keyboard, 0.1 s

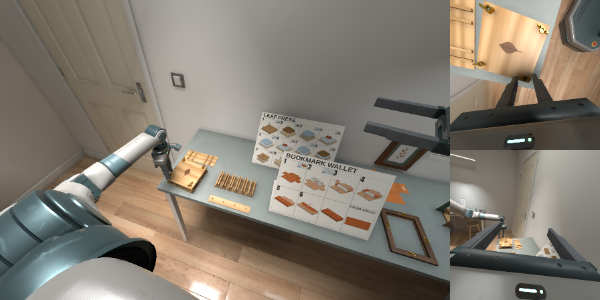R 376 259 393, -78 10 62, 62 0 78, 128. L -289 757 604, 1 100 0, 2 0 -100, 40. Base. Camera 833, 0 70 72, 100 0 0

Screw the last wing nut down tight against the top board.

L> q11
